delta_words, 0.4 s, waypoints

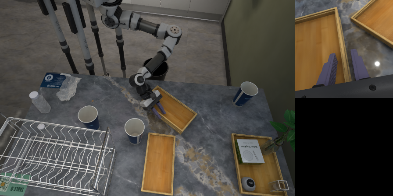R 105 901 481, 58 64 -50, -66 1 -75, 27. Base. Camera 1704, 3 84 54, 100 -4 0

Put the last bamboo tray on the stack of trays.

R right 2 up 39 near 19 cw 4 B500500500
